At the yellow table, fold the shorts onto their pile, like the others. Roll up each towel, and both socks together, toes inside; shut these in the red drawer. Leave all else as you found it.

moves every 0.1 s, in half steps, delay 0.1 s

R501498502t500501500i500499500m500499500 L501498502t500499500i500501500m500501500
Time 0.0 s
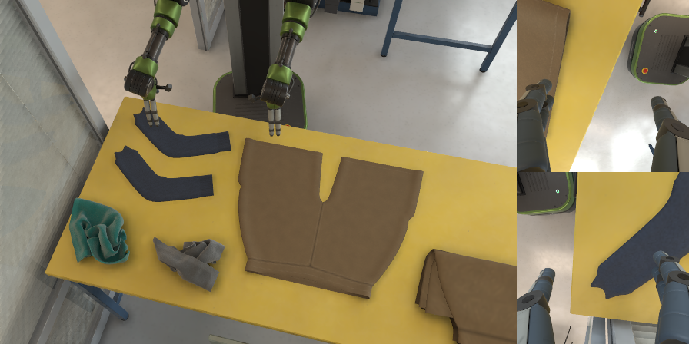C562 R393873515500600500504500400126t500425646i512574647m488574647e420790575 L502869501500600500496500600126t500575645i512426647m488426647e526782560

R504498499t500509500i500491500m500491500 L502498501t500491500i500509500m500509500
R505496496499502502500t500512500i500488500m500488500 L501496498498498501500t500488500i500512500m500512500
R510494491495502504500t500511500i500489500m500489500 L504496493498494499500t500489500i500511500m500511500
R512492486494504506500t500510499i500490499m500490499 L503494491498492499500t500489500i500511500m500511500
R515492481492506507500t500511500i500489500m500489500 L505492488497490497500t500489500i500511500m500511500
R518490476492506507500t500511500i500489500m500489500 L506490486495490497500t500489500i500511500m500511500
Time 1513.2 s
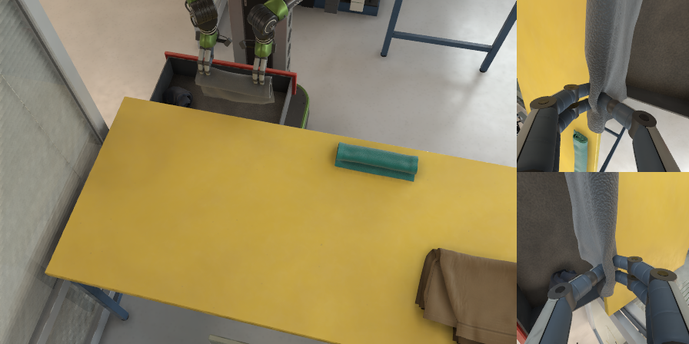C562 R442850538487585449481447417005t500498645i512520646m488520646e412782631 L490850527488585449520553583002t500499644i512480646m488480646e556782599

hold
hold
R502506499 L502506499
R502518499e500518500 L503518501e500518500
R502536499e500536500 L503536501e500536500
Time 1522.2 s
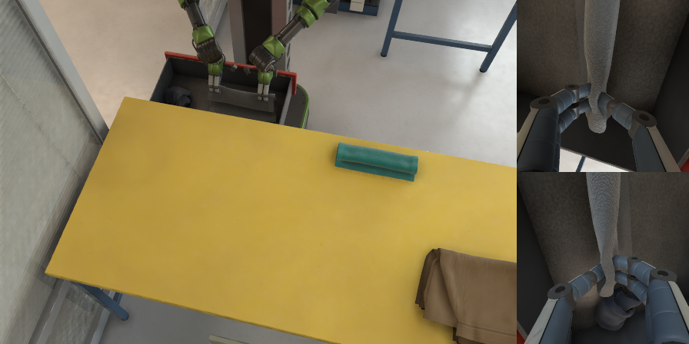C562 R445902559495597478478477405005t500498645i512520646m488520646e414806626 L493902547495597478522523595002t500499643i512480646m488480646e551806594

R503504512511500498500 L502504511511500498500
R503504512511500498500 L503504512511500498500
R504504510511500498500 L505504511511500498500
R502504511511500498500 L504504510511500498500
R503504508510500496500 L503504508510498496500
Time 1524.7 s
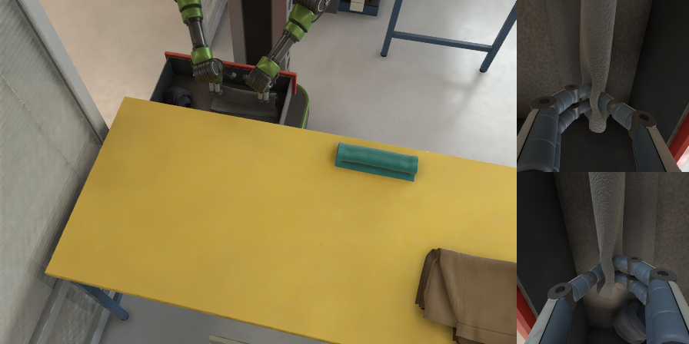C562 R446907563504599515478516404005t500498645i512520645m488520646e422809609 L494907552503599515522485596001t500499643i512481646m488481646e536809583

R498504489511500498500 L499504491511500498500
R498504489511498498500 L498504489511500498500
R498504489511500498500 L498504489510500496500
R496504490511500498500 L498504489510500496500
R498506489511500498500 L498506489510500496500
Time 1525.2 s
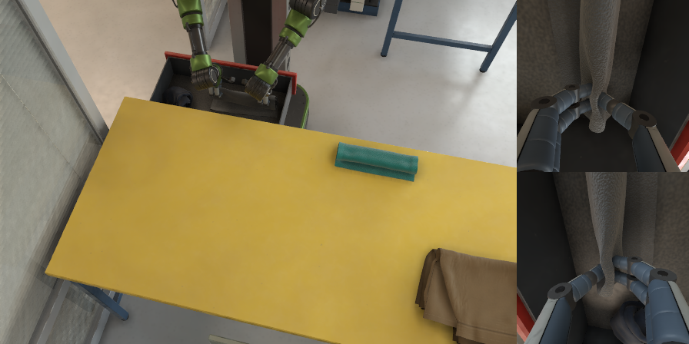C562 R446908561505597523478523405005t500498645i512520645m488520646e424809602 L494908550505597523522477595001t500499643i512481646m488481645e532809577

R497508488512500497500 L496508486511500498500
R496510483512500497500 L496510486512500497500
R495510482512500497500 L495510482512500497500
R495510482511500498500 L495510482512500497500
R495510482508500497500 L495510482
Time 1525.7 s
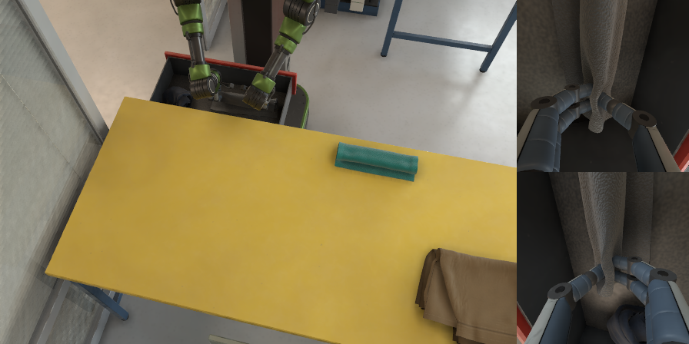C562 R445909558507595530479531407005t500498645i512520645m488520646e426809593 L493909547507595530522469593001t500499643i512481646m488481645e527809570

R494510483506500498500 L496510483506500498500
R495510484 L498510485
R496510486 L498510485
R496508486 L497510488
R497508488 L497508488
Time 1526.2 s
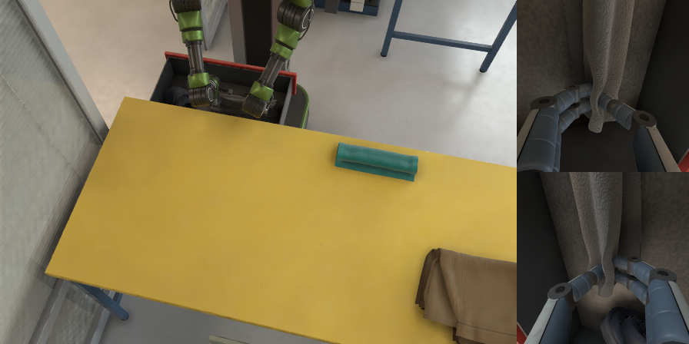C562 R444912555508594533479534408005t500498645i512520645m488520646e427807584 L493912543507594534521466592001t500499643i512481646m488482645e521808562

R498508489498500501500 L498506489497500499500
R499508491 L497506488
R497506492496500500500 L499506491
R497504492 L497506492496500500500
R498504494 L498506494
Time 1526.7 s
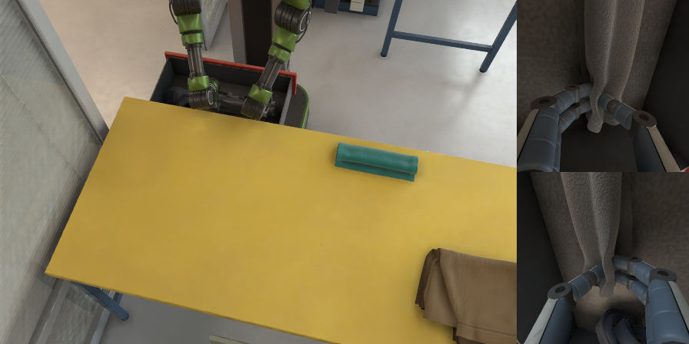C562 R444913552508594532479533408005t500498645i512520645m488520646e427806579 L492913541507594532521467592001t500499643i512481646m488482645e519807558

R498504494497500502500
L500504496498500501500
R499504498
L501502497498500501500
hold
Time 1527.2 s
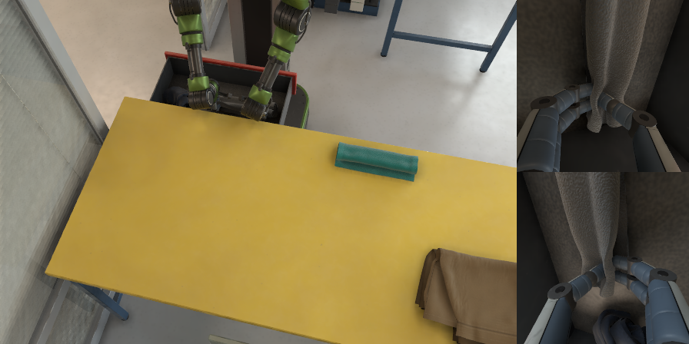C562 R444914551507595530479531407005t500498645i512520645m488520646e427806579 L492914540507595531521468592001t500499643i512481646m488482645e518806557

hold
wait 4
R499500498496500500500 L499500498496500500500
R498500494491500501500t500505496i500494499m500494498 L500500496492500503500t500498497i500506498m500505498
R496500490486500504500t500488500i500501501m500501500 L497502492486500504500t500515501i500499500m500498500
R497500488482500505500t500477501i500505501m500505501 L497502488482500505500t500526502i500493501m500493501
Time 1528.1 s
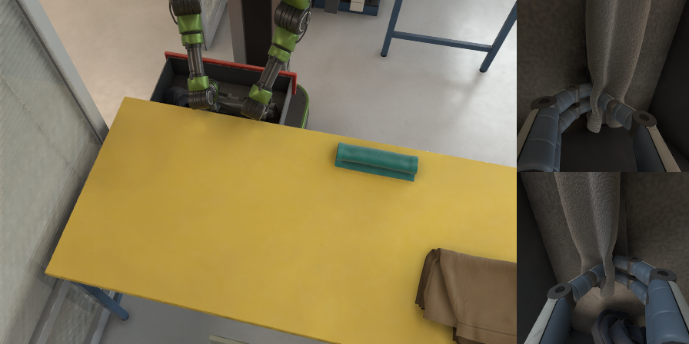C562 R443915550507596529479530407005t500497645i512520646m488520646e427807580 L492914539506596529522470593001t500500643i512481646m488482645e519807559

R498500485480500506500t500477501i500506501m500507501 L497502488479500504500t500527503i500492501m500491502
R496500486479500504500t500480500 L496500486479500504500t500522501
R496498486479500504500t500487499i500503500m500503500 L497498488479500504500t500514500i500497500m500497500
R496498486477500505500t500492499m500501500 L496498486478500507500t500509499i500499500
R497496488475500506500 L496496486475500506500t500504500
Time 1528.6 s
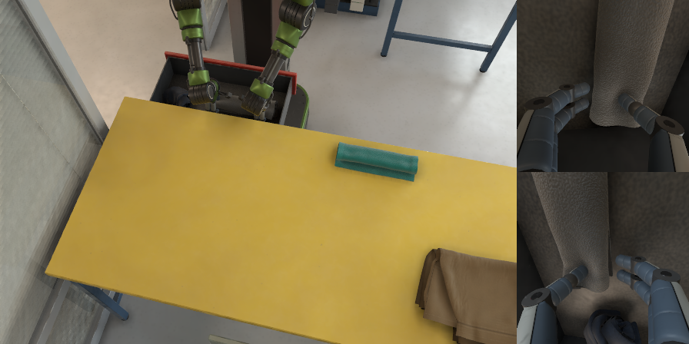C562 R442915546504599514478514404041t500468645i512526647m488526647e426809590 L491915535503599514522486596042t500533645i512474647m488474647e524809567

R498496485475500506500t500499500 L497496488475500506500t500501500
R497494488475500506500t500502501 L497494488474500507500t500498500
R497494488474500507500t500503501 L497496488474500507500t500496500
R497494488475500506500t500504501 L497496488475500506500t500494500
R497496488479500504500t500505500 L497496488480500506500t500494500
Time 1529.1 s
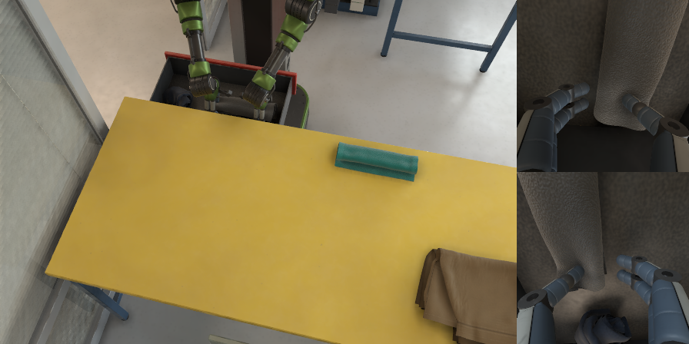C562 R442914543500600498478498403042t500467645i512526647m488526647e425809597 L490914532499600498522502597043t500534645i512474647m488474646e529809574

R496496486482500505500t500505500 L499496487482500505500t500494500
R498496485483500504500t500504500 L498496485483500504500
R498496485486500504500t500503500 L496496483486500504500t500497500
R496498486488500503500t500502500 L495496484488500503500
R497498488489500502500 L497498488489500502500
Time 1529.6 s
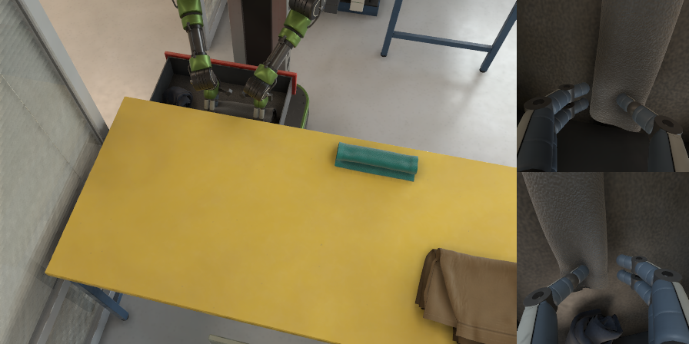C562 R441913540497599485478484404036t500473645i512526647m488526647e424809603 L489913529497599485522516596036t500527645i512474647m488474646e532809578

R496496490492500503500 L497498492491500501500t500499501
R498494494494500502500 L500496496
R499492498 L501492497
R500488500 L500488500
R501484502 L501484502t500501500
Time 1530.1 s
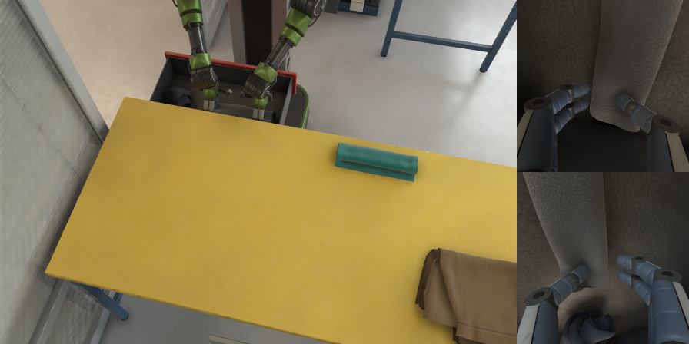C562 R440912538496598479478479405035t500474645i512526647m488526647e424809605 L489912527496598480522521595035t500526646i512474647m488474646e533809579

R499480503t500499500 L499480503
R500476504 L499476503
R500476504 L499476503
R502480503 L502480503
R502488503 L502486503
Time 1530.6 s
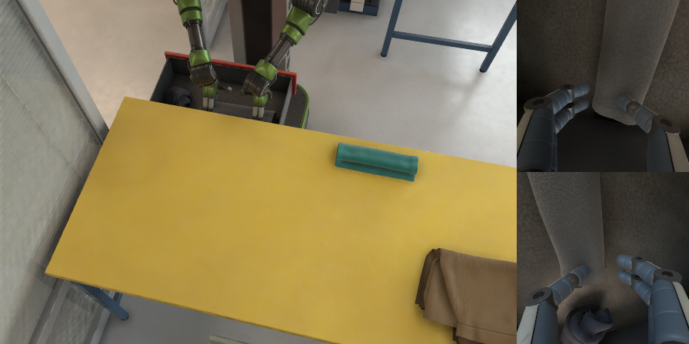C562 R440908538496598479478479405036t500473645i512526647m488526647e423809607 L489908527496598480522521595036t500526646i512474647m488474646e535809581

R501494502
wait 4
R501498502
R502498503
L499498503
hold
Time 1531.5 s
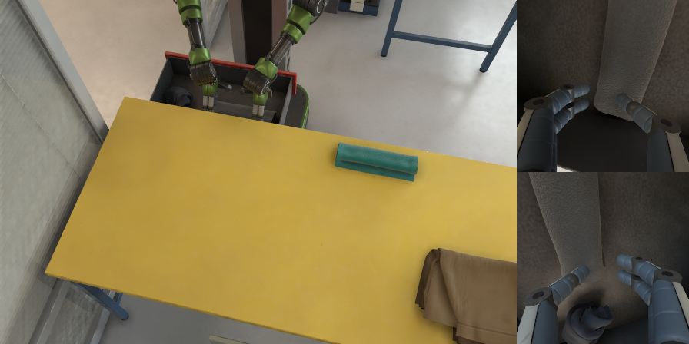C562 R441907538496598479478479405036t500473645i512526647m488526647e423809608 L489907527496598480522521595036t500526646i512474647m488474646e535809582

hold
L501500502
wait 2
L502498503498500501500
R500498504
R502498506498500501500 L502498506
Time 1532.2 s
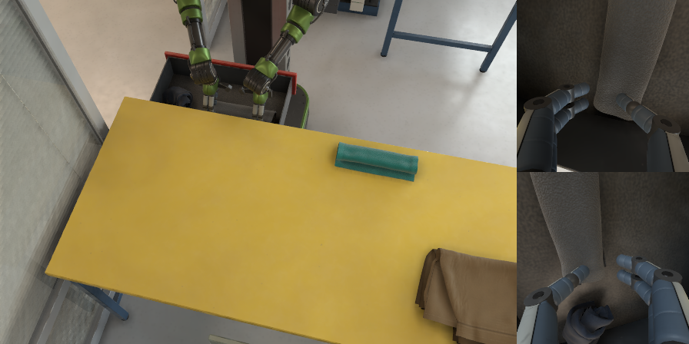C562 R441907538496598479478479405036t500473645i512526647m488526647e423809608 L489907527495598479522521595036t500526646i512474647m488474646e535809582

R503496508496500500500 L502496506497500502500
R503496508494500502500 L501496509496500500500
R503496508494500502500 L502496511494500502500
R502496511494500502500 L503498512494500502500
R501496513494500502500 L505496511492500503500
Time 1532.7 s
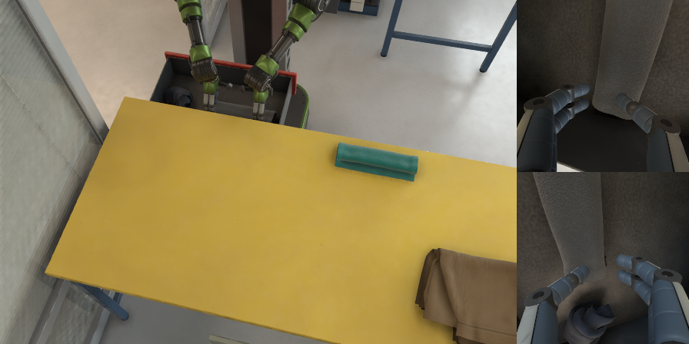C562 R441906539495597476478476405036t500473645i512526647m488526647e422809611 L489906529495597477522524595036t500526646i512474647m488474646e537809584

R502496515492500503500 L503496512492500503500
R504496514492500503500 L504496514492500503500
R504498517492500503500 L504496514492500503500
R504498517489500502500 L505496516490500504500
R504498517489500502500 L505498518489500502500
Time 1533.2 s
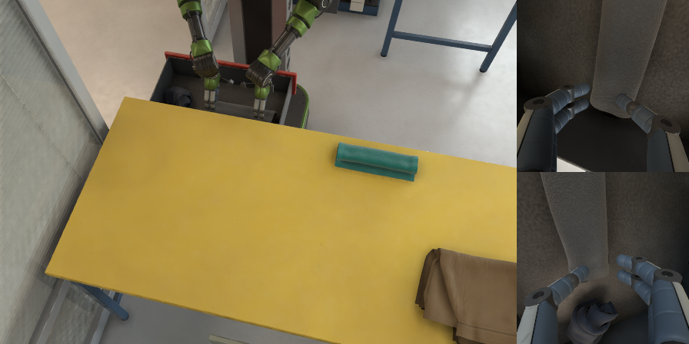C562 R442905542493596471479470407036t500473645i512526647m488526647e420808615 L490905531493596471521529593036t500527646i512474647m488474646e541808587

R505498518489500502500 L505498518488500503500
R505498516489500502500 L505498518488500503500
R505498518489500502500 L505498518489500502500
R504498517488500503500 L504498517490500504500
R505498518488500503500 L504500517490500504500
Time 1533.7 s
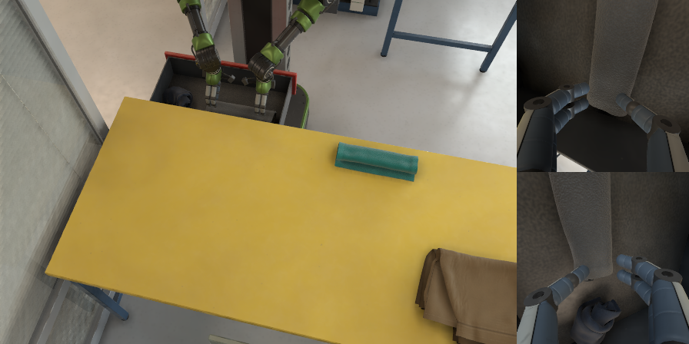C562 R442905545492593464479463410036t500473645i512526647m488526647e417807621 L491905534492593464521537590036t500527646i512474647m488474646e546807591

R503500519488500503500 L506500517488500503500
R505500518489500502500 L505500518488500503500
R505502518489500502500 L505502518488500503500
R505504518488500503500 L506504520488500503500
R504506521488500503500 L506506520488500503500
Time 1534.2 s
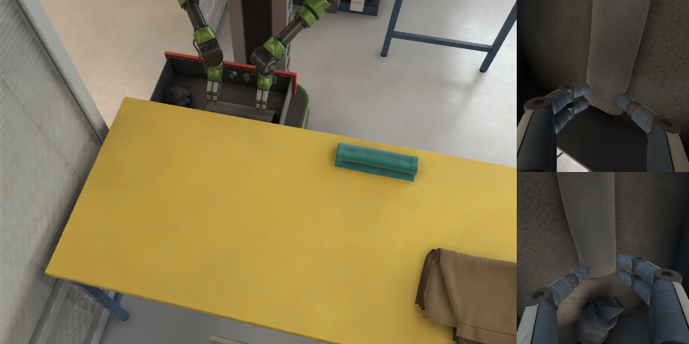C562 R443905549490589456480455413036t500473645i512526647m488526647e413806626 L491905538490589456520545587036t500527646i512474647m488474646e552806594

R504508521488500503500 L506508520488500503500
R505510518488500503500 L506510520489500505500
R505512518488500503500 L505512518489500505500
R504514514489500502500 L502514515490502504500
R504514510491500501500 L502514511489502502500
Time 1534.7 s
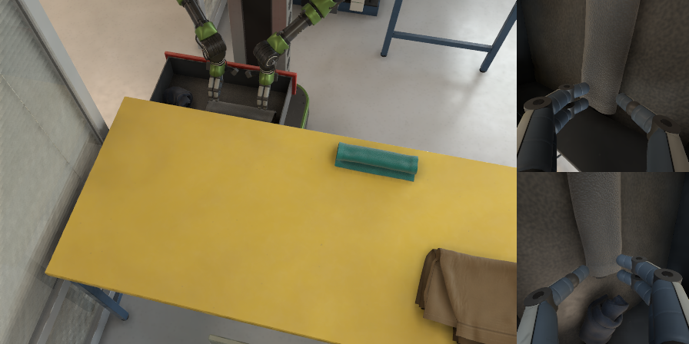C562 R444907553488585449481447417036t500473645i512526647m488526647e408805628 L492907541488585448518553583036t500527646i512474647m488474646e558804593

R502518506491500501500 L502516506
R500520504 L502520503494500502500
R499524503494500502500 L501524502494500502500
R500524500 L500526500494500502500
R500522500497500502500 L500522500
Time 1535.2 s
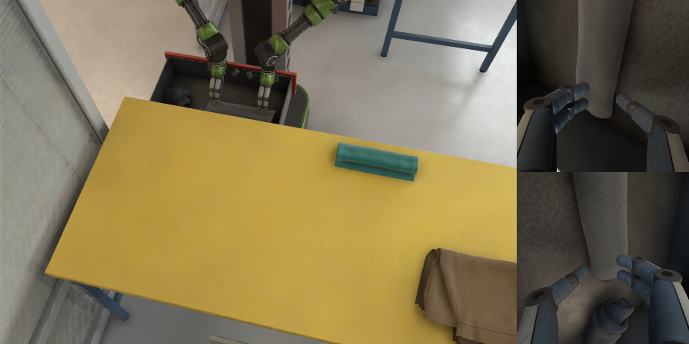C562 R444911554487582444481443420036t500473645i512526647m488526647e406804627 L493911542487582444519558580036t500527646i512474647m488474646e559804591

R501516497 L499516498
R498510494 L497510495
R498506489 L496506490
R496502483 L496502483
R495500477 L495500477
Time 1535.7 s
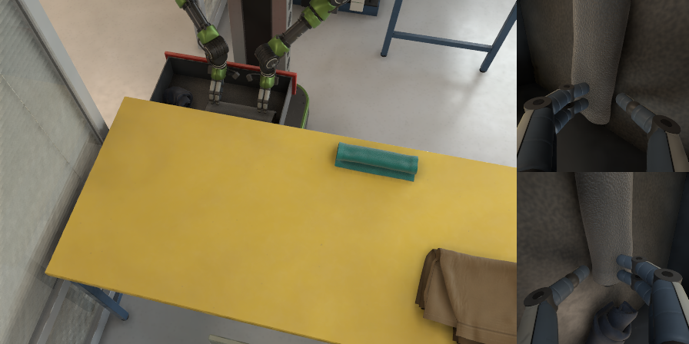C562 R444914552486581443482441421036t500473645i512526647m488526647e407805625 L492914541486581443518559579036t500527646i512474647m488474646e557805590

R493500474 L496500474
R493500474 L493502474
R494500475 L493500474
R495500477 L494500475
R495500477 L495500477
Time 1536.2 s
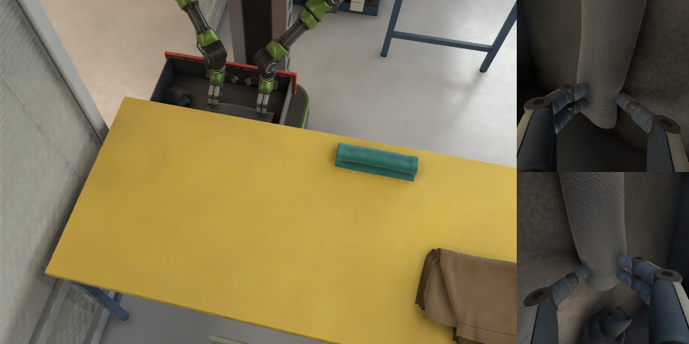C562 R443914547487581443482442421036t500473645i512526647m488526647e411806624 L491914536486581443518559579036t500526646i512474647m488474646e553806591

R495500477 L495500477
R493500478 L493500478
R493500478 L493498478
R494500480 L494500480
R496500479 L497500481
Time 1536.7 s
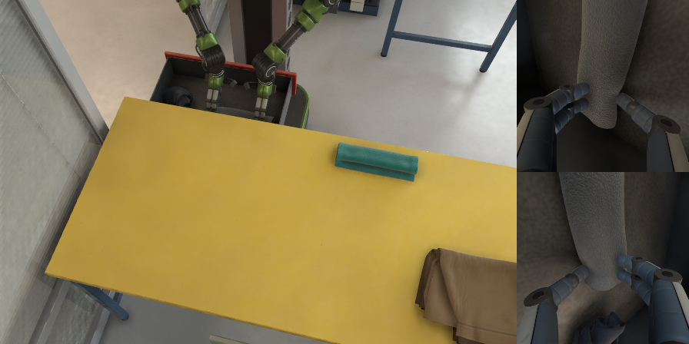C562 R441914542487581443482442421036t500473645i512526647m488526647e414807622 L490914531486581443518559579036t500526646i512474647m488474646e549807590

R495500482 L495500482
R495498482 L495498482
R495498484 L495498484
R498498485 L496500486
R497500488 L497500488
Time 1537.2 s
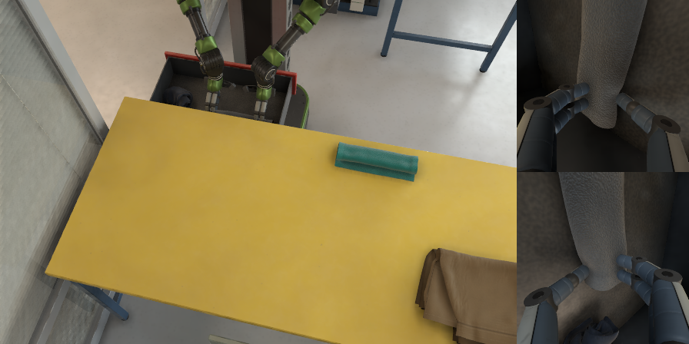C562 R440914538486581443482442421036t500473645i512526647m488526647e416808620 L489914527486581443518558579036t500526646i512474647m488474646e547807590

R498500489 L497500488
R496500490 L498500489
R497500492 L499500491
R498500494 L498500494
R500500496 L500498496
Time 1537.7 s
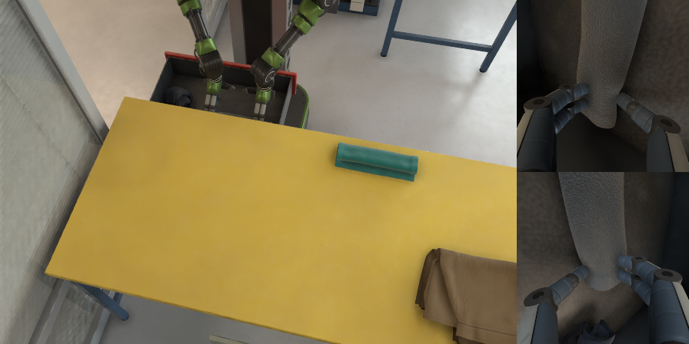C562 R440914536486581443482442421036t500473645i512526647m488526647e417808618 L488914525486581443518559579036t500526646i512474647m488474646e545808589

hold
hold
L500500500
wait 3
R500494504 L502496506
R502490511 L502490511
R504482517 L504482517
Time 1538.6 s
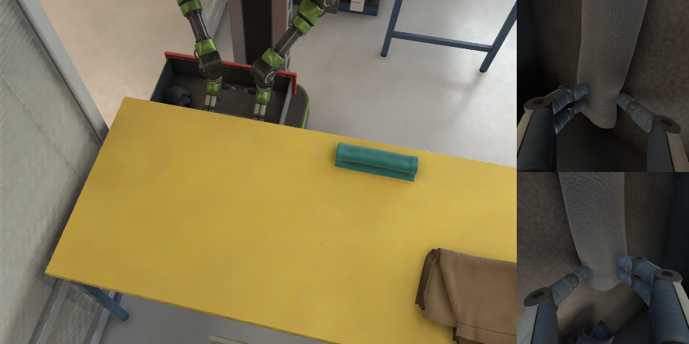C562 R440914536486581443482442421036t500473645i512526647m488526647e418808618 L488914524486581443518559579036t500526646i512474647m488474646e545808589

R507476522502498499500 L504476521502498499500
R507468522503498498500 L505468523
R506466520 L506466520503500498500
R502474515 L504474514
R502486506502500499500
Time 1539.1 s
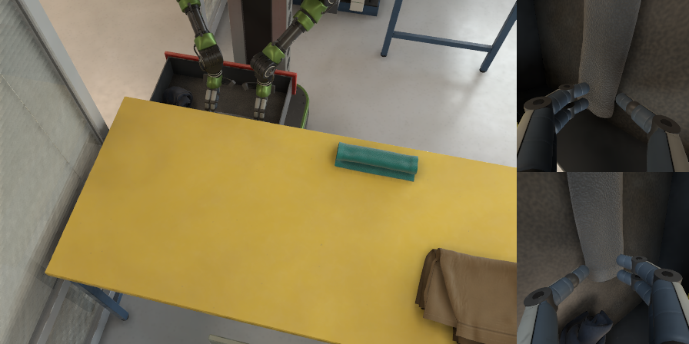C562 R441908540488582444482443420036t500473645i512526647m488526647e414807624 L489908529487582444518557580036t500526646i512474647m488474646e550806592

hold
hold
hold
hold
R502484506502500499500t500491500i500508500m500508500 L500484504503500501500t500508499i500492500m500493500
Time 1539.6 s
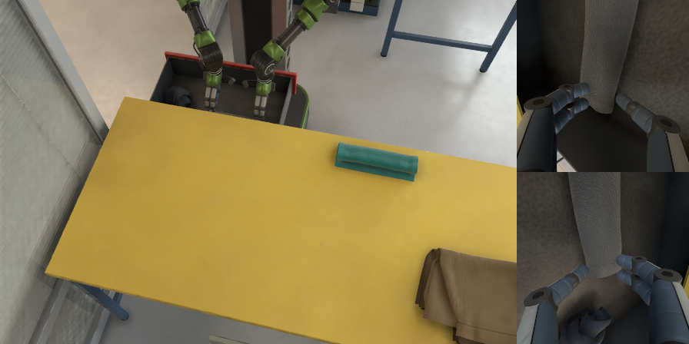C562 R441907540488583445482444420036t500473645i512526647m488526647e414806624 L489908529487582445519557580036t500526646i512474647m488474646e550806592

R501468509504500500500t500483500i500517500m500517500 L501468509504500500500t500517499i500484500m500484500
R502456511506500498500t500476500i500524500m500524500 L501456509506500498500t500524500i500477500m500477500
R502452506506500498500t500474500i500527500m500527500 L503452508506500498500t500526500i500474500m500473500
R500452504506500498500t500479500i500521500m500521500 L502452503508500497500t500522500i500478500m500478500
R500454500509500499500m500513499 L500454500508500497500
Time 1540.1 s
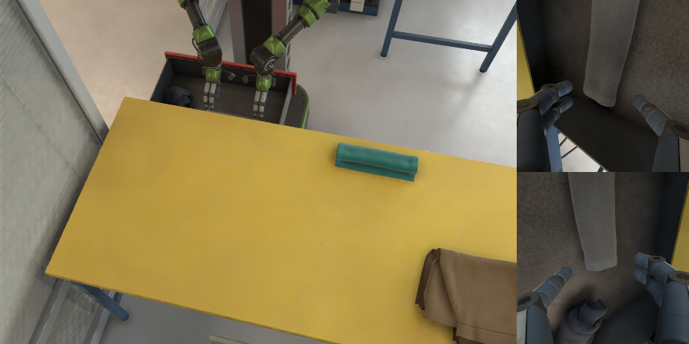C562 R441899542489585448481447417097t500442646i512556647m488556648e413805627 L490900531488585448519553582096t500557646i512445647m488444647e553805594

R500454496509500499500 L498454497508500497500
R499454491509500499500 L498454494509498499500
R498456489508500497500 L499456491509498499500
R498460489508502497500 L498460489508500497500
R496468490 L498468489506500498500
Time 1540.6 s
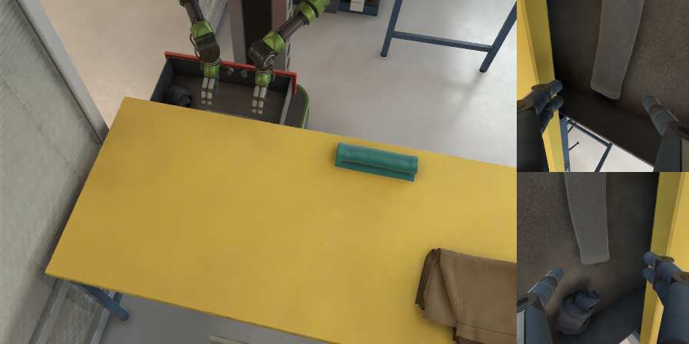C562 R441891541490588453481452414107t500437646i512561647m488562647e414805628 L489891530489588453519548585107t500563646i512439647m488439647e552805596

R497476492504500500500 L497476492
R498484494 L498484494502500499500
L499492498502500499500
hold
hold
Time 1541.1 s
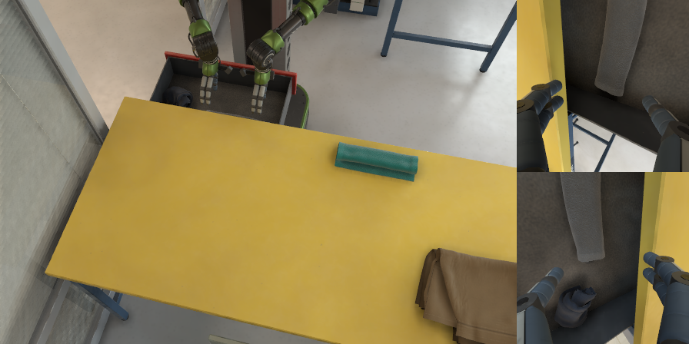C562 R441887539490589455480454413107t500437646i512561647m488562647e415806627 L489887528490589455520546587107t500563646i512439647m488439647e551806596

L500500500
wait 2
R499496503 L500496500
R499484503e500484500 L501484502e500484500
R501466502e500466500 L501466502e500466500
R500448500e500452500 L501446502e501450502
R500438500e500446500 L500436500e501446502
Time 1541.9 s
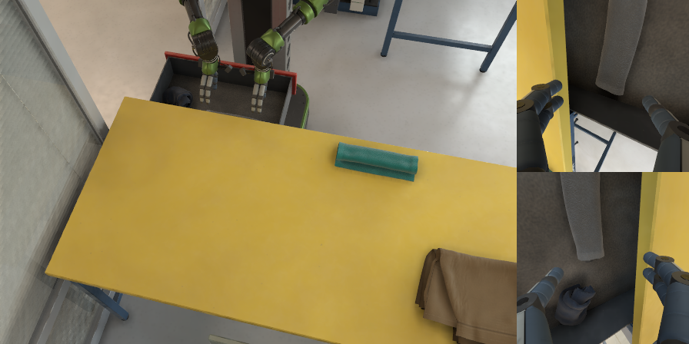C562 R441884539490589455480454413107t500437646i512561647m488562647e415802627 L489884528490589456520546587107t500563646i512439647m488439647e551801596

R500438500e501446502 L500436500e501446502
R501440502e500446500 L498442501e500446500
R501444502e500446500 L498444501e500446500
R501446502e500446500 L501448502e500446500
R500452500e502446499 L500452500e500446500
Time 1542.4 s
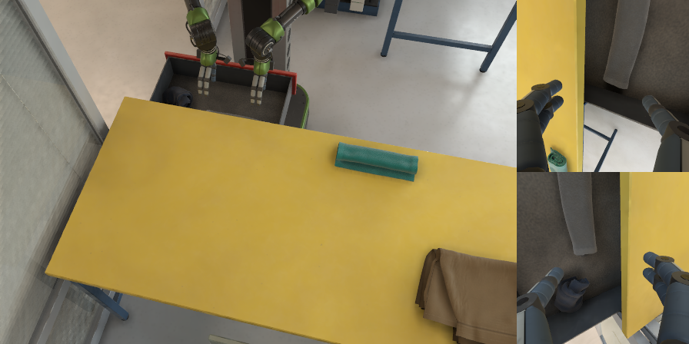C562 R441872539490589455480454413107t500437646i512561647m488562647e415792627 L489872528490589456520546587107t500563646i512439647m488439647e551792596

R500462500e502450496 L501462502e499450498
Re502466496 Le499466498
hold
hold
L500498500
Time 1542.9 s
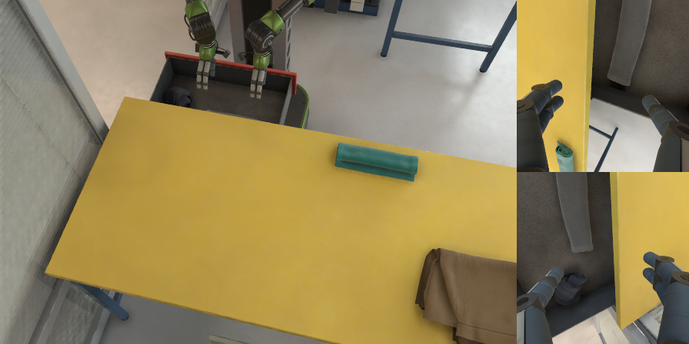C562 R441865539490589455480454413107t500437646i512561647m488562647e415784627 L489865528490589455520546587107t500563646i512439647m488439647e550783595

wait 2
B500501500
B501505500
B502511500
B502519500
B503526500
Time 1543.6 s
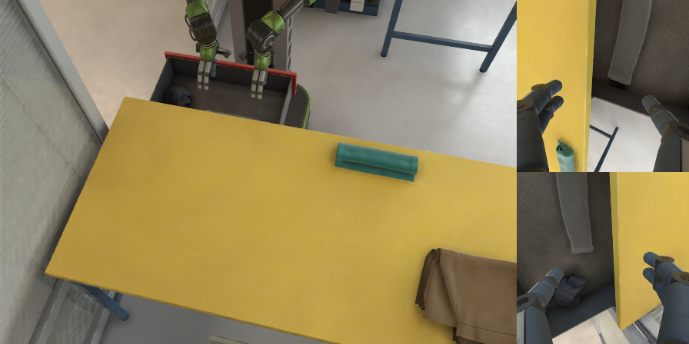C562 R443865538490589455480454413107t500437646i512561647m488562647e420784625 L491865527490589455520546587107t500563646i512439647m488439647e555784594

B504533500
B505539501
B506545501
B507551500
B507555500
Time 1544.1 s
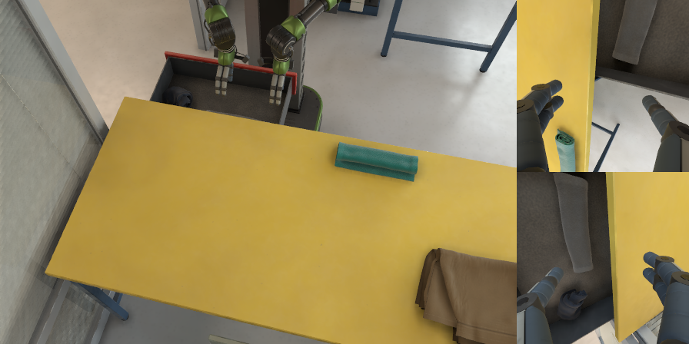C562 R460865532490589455480454413107t500437646i512561647m488562647e435784619 L509865521490589455520546587107t500563646i512439647m488439647e570783588

B507559501
B508563501
B508566500
B508567500
B508568501
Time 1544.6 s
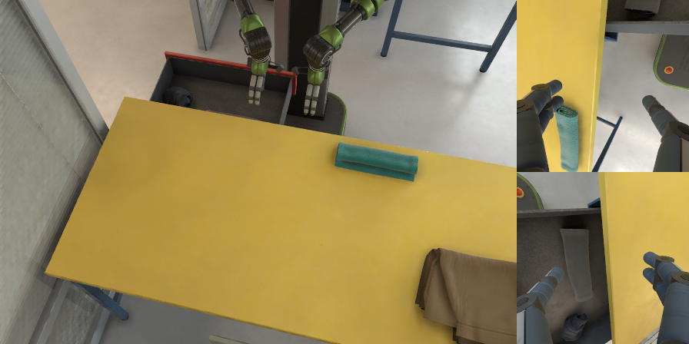C562 R491865520490589455480454413107t500437646i512561647m488562647e466784608 L540865509490589455520546587107t500563646i512439647m488439647e601784577

B509569501
B509568500
B509566500
B508564501
B508562501
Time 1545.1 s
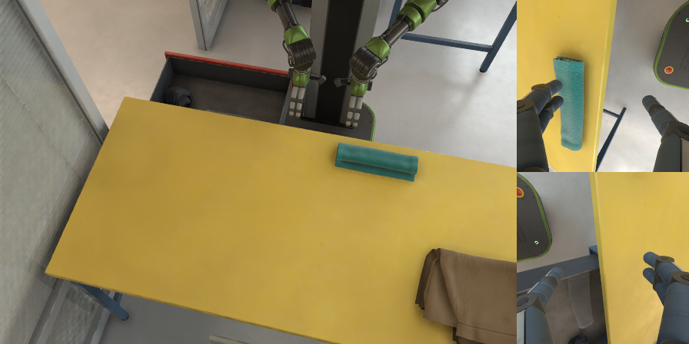C562 R527865507490589455481454413107t500437646i512561647m488562647e501784595 L575865496490589456519546587107t500563646i512439647m488439647e636784564

B507558500
B507553500
B506548501
B505542501
B504536500
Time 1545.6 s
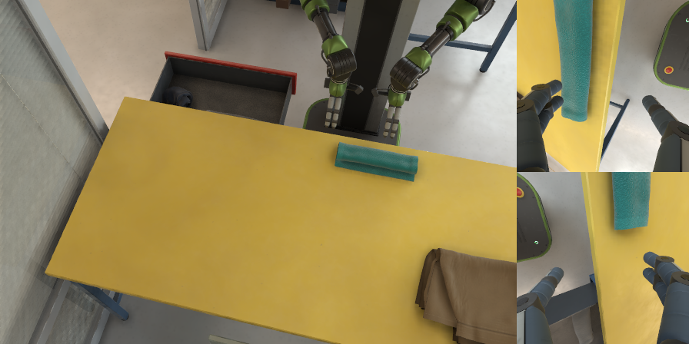C562 R558865495490589455481454413107t500437646i512561647m488562647e534784582 L607865485490589456519546587107t500563646i512439647m488439647e669784552

B504530500
B503523500
B502516500
B501508500
hold
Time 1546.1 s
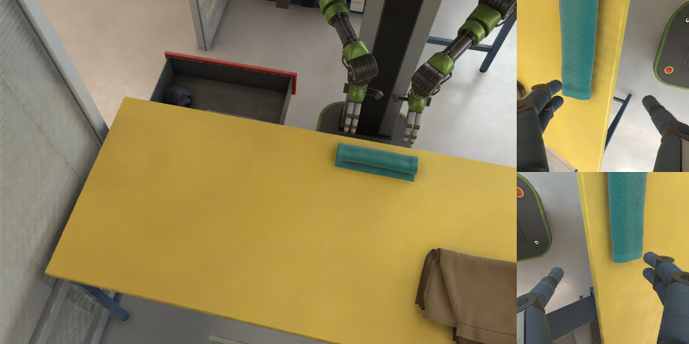C562 R570865491490589455481454413107t500437646i512561647m488562647e544784579 L618865480490589456519546587107t500563646i512439647m488439647e679784548

hold
hold
hold
hold
hold
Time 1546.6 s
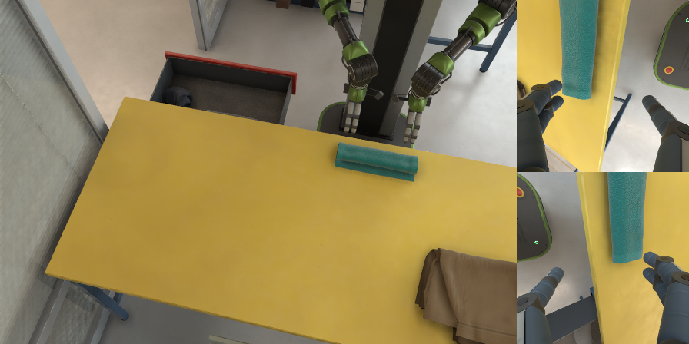C562 R570865491491589455481454413107t500437646i512561647m488562647e544784579 L618865480490589455519546587107t500563646i512439647m488439647e679784548

hold
R501500497 L501500497
R497498492502500499500 L499498491502500499500
R498498485 L498498485
R499498479504500500500 L499498479504500500500
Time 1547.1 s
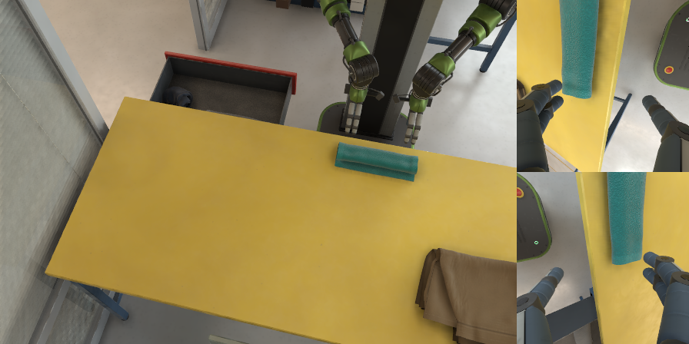C562 R570865490491589456481455413107t500437646i512561647m488562647e545784577 L619865479490589456519545587107t500563646i512439647m488439647e678784548

R502498473506500499500 L500498474506500499500
R501498468506502499500 L500498469506502499500
R499498465509502499500 L498498463508502497500
R498498463509502499500 L498498463508500497500
R497498464511500498500 L495498463511500498500
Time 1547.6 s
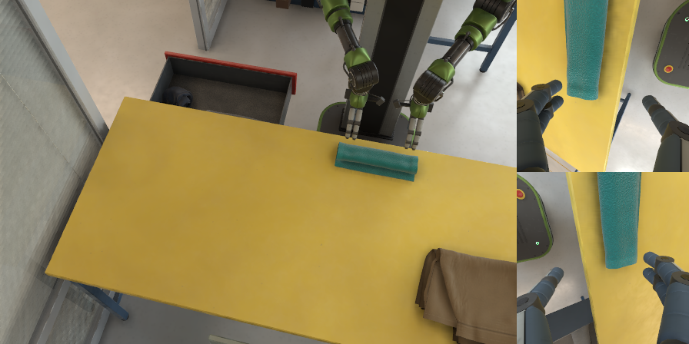C562 R570865485491591459480458411107t500437646i512561647m488562647e548785572 L619865474491591459520542589107t500563646i512439647m488439647e674785545

R496498467511500498500 L497498464511500498500
R498498466511500498500 L498498466511500498500
R496498467511502498500 L496498467510500496500
R497498469512502497500 L496498472511500495500
R496498472512500497500 L495498470512500497500
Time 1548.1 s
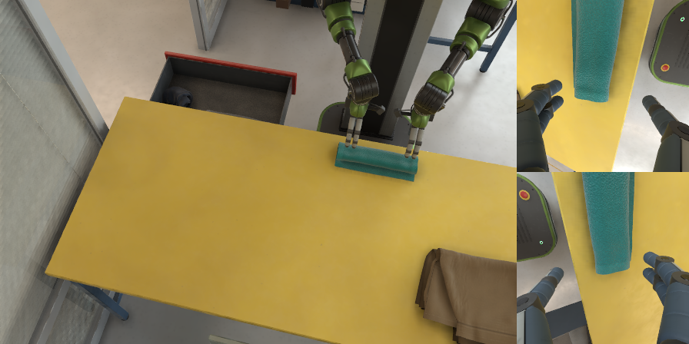C562 R570865478492594466479465408107t500437646i512561647m488562647e551787562 L618865467492594466521535592108t500563646i512439647m488439647e667787538

R495498473512500497500 L495498473512500497500
R495502473512500497500 L495502473512500497500
R493508474514500496500 L495508473514502496500
R493516474517500497500 L495516473516502495500
R494524475516500495500 L494524475516500495500
